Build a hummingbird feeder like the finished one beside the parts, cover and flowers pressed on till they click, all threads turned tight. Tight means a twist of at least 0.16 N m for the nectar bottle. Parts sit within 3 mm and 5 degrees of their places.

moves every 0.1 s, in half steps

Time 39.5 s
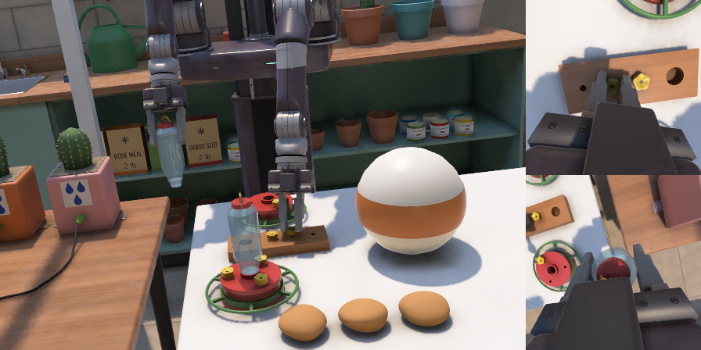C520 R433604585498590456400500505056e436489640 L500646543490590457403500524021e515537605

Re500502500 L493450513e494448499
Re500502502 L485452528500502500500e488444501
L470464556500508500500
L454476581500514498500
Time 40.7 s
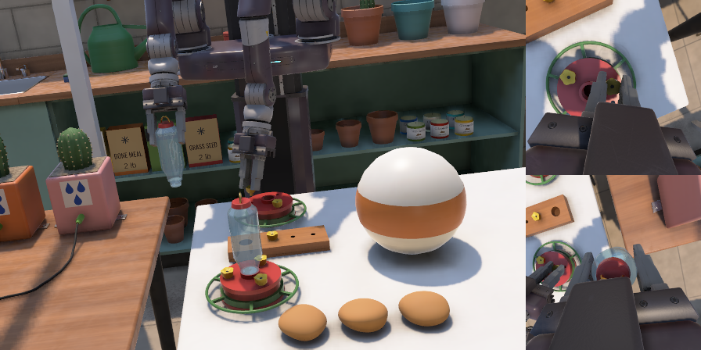C520 R433604585498590456400500505056e436489640 L476637585478590462414500551021e496517618

L501522506
hold
hold
hold
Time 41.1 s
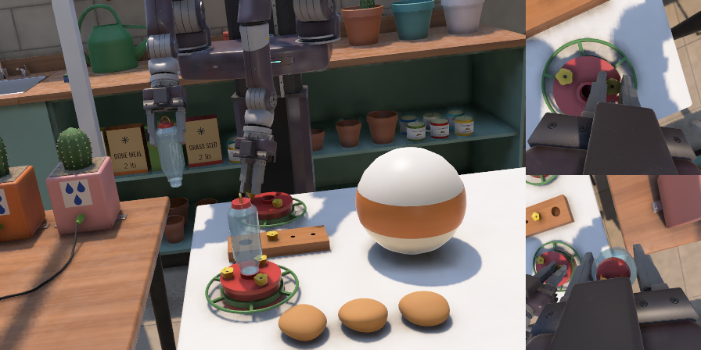C520 R433604585498590456400500505056e436489640 L476639586477590462414500551021e495520618

L500500502
L498502504
L499504506498500498500
L498504504
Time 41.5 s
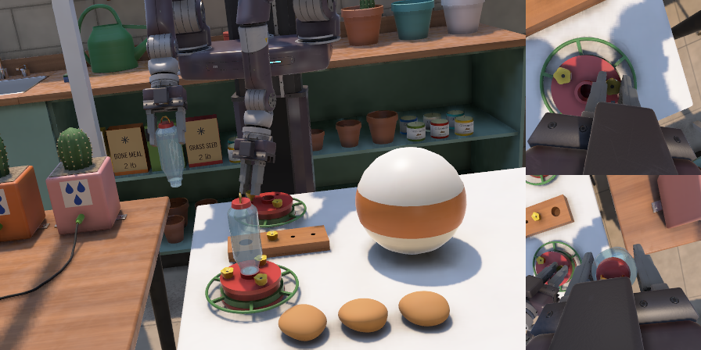C520 R433604585498590456400500505056e436489640 L476640586478590461414501551021e494520618

L498504502
L500504500
L500504498
L500504498
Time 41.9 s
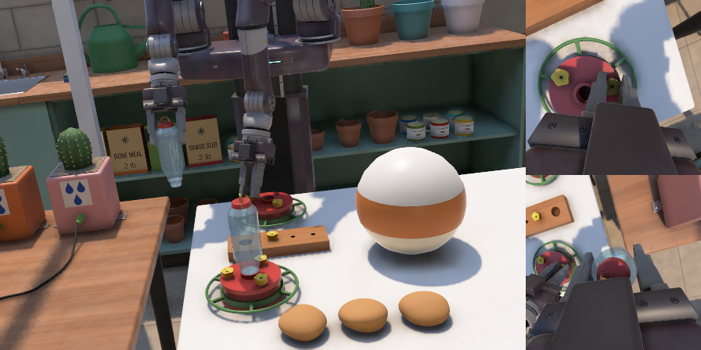C520 R433604585498590456400500505056e436489640 L476642586478590461414501551021e494522618

L500504498
L500504500
L500506502
L500508502
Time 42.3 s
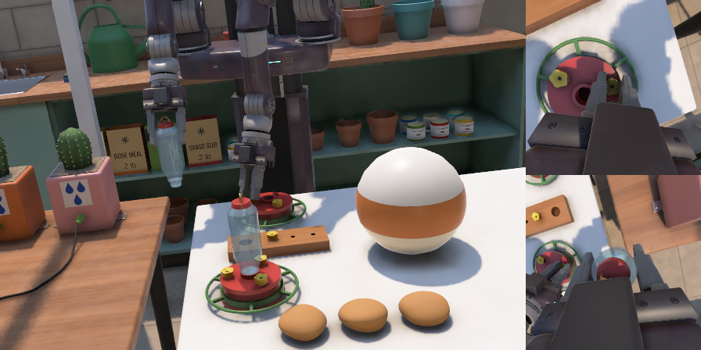C520 R433604585498590456400500505056e436489640 L476643585478590461414501551021e494523618

L502508502
L502508502
L502512502
L500498500500500500500
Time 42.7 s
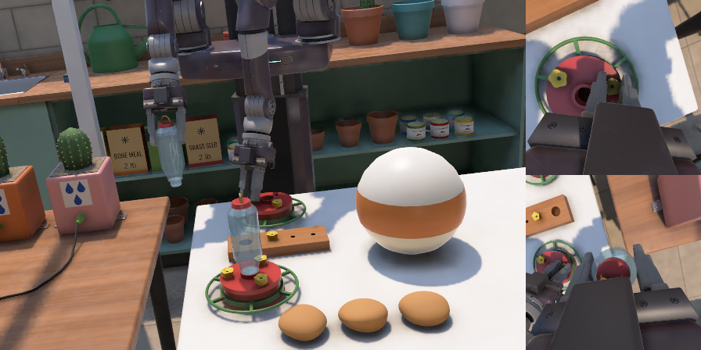C520 R433604585498590455400500505056e436489640 L476644585478589461414501551021e494524617

hold
hold
hold
hold
